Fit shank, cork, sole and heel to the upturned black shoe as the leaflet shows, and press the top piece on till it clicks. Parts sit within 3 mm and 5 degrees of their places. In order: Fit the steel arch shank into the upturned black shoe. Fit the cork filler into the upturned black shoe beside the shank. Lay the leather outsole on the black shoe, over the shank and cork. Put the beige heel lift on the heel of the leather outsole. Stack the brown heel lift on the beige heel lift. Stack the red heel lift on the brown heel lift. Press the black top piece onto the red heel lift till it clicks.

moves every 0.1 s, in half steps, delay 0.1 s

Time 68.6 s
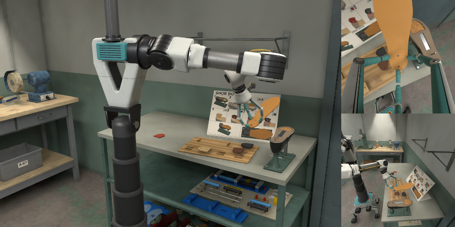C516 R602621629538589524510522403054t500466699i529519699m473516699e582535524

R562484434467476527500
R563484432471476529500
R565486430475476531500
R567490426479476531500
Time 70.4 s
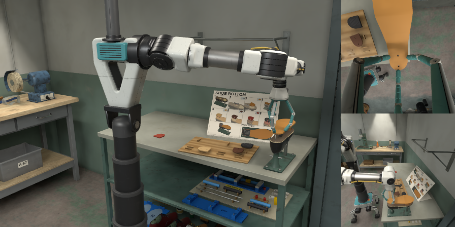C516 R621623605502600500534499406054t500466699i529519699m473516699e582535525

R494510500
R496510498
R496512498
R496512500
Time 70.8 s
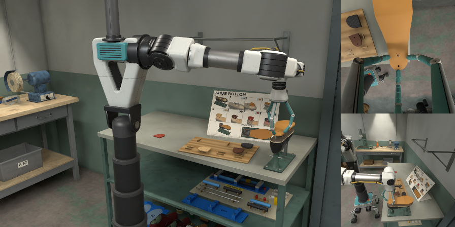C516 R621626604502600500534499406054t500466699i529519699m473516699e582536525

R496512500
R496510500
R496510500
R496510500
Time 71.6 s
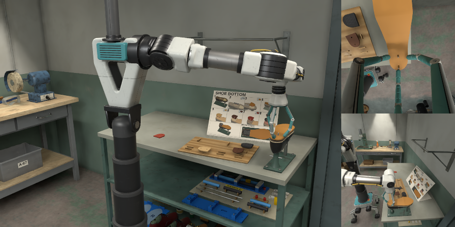C516 R621631605502600500534499406054t500466699i529519699m473516699e582537526

R496508498
hold
hold
Rt500513497
Rt500507498i490492497m508495498
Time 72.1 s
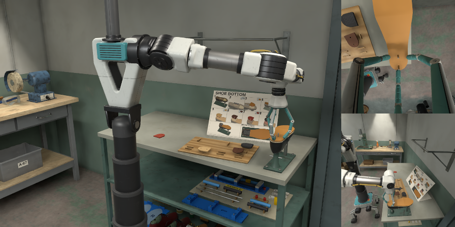C516 R621632604502600500534499406054t500466699i530519699m473516699e582538526

Rt500497500i501499499m497501500
Rt500490501i508503500m489506501
Rt500488501i510504500m487507501
Ri509504501m488507501
Rt500498500i503502500m496502500
hold
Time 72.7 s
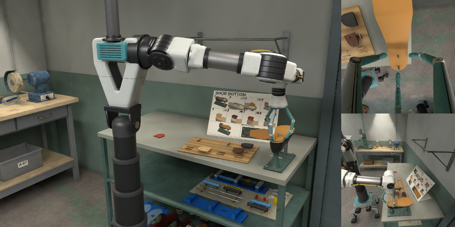C516 R621632604502600500534500406079t500454700i539522699m460523700e582538526

Rm501499500
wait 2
R494484502t500499500i501500500
R488470506500502496500
R469456517505502486500
R447452526511502476500
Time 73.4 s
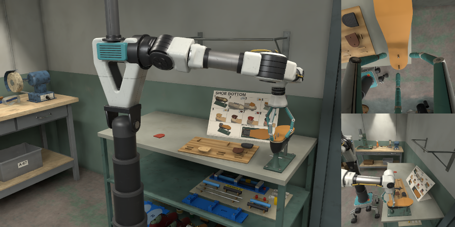C516 R620630605503600500534499406078t500454700i539523699m461522700e582536524

R431460535517502467500
R423474537519504463500
R423490537523504463500
R423500537525504463500
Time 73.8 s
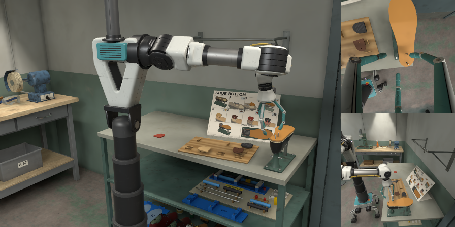C516 R611624611523597509532502405078t500454700i539523699m461522700e580529519

R423506537529504465500
R421512539531504469500
R414518545533506475500
R406526555533506483500
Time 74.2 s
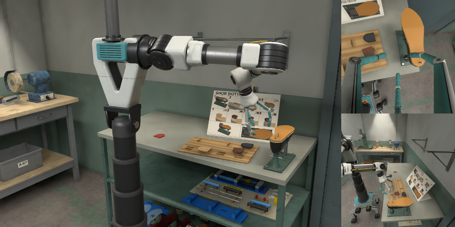C516 R599625619542588524531512406078t500454700i539523699m461522700e580530519

R398534560528508495500
R396540564524508507500e510564546
R396544564521508515500e506568550
R399546566519506517500
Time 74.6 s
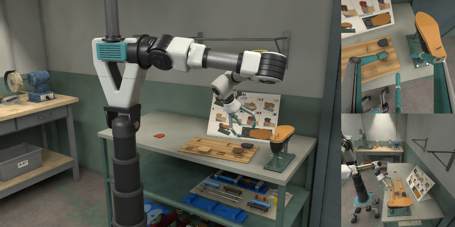C516 R583631629545582536527526407078t500454700i539523699m461522700e582542527

R398550564515506523500
R400550564511506526500
R402550564503506532500
R403550566497506536500
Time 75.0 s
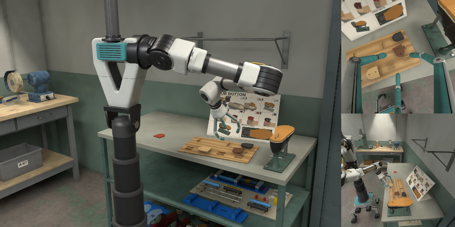C516 R565639641535584542519537409078t500454700i539523699m461522700e581556537

R405550567489506536500
R407548567485506533500
R416542559485506525500
R428536549487504518500
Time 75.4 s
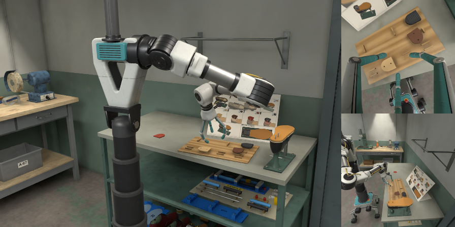C516 R549649652519592535508534406078t500454700i539523699m461522700e577569552

R447528534
R463522521496500504500
R480514511
hold
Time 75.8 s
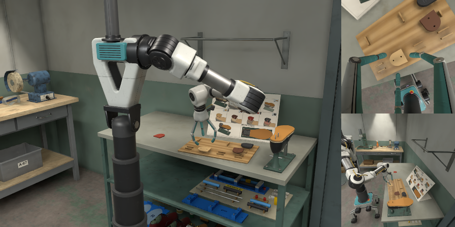C516 R540654657514594530505530405078t500454700i539523699m461522700e574575559

hold
hold
hold
R500502504494500504500t500501500i499500500m501500500
R502510508486500507500t500505499i494497499m506497499
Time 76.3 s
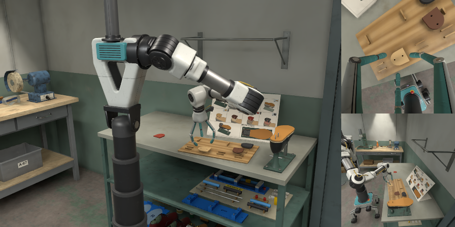C516 R539655658514594530505530405078t500454700i539523699m461522700e573576560

R505516514476500511500t500502500i498499500m502499500
R505520516468500513500t500503500i497498500m503498500
R505524518465500517500t500507499i492495499m509495499
R505526518465500517500t500502500i497498500m503498500
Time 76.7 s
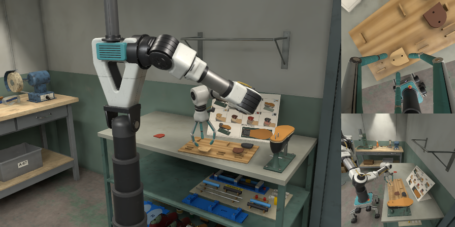C516 R540659659508598516504516401070t500458699i536521699m464521699e571577569

R505530516474500513500t500499500i502501501m498501500
R504530512482500507500
R502528506
R500522502
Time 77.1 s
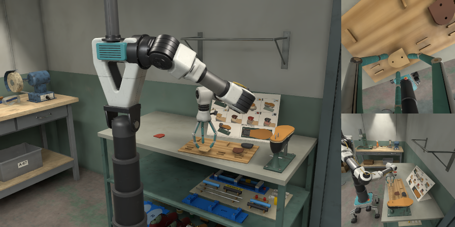C516 R541664661500600500503500400069t500459699i535520700m465520699e568579577

R498512502500500500500
hold
hold
Rt500502500i497499500m502499500
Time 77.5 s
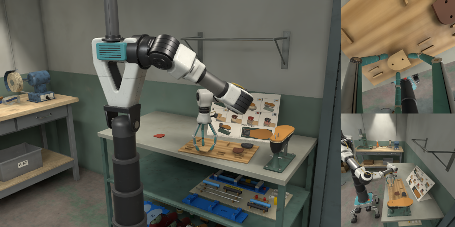C516 R541667661500600500503500400069t500459699i536520700m465520699e567580577

Rt500505500i495497500m504498500
R498498498
Rt500505500i495497500m504498500
Rt500504500i495497500m504498500
Rt500504500i495497500m504498500
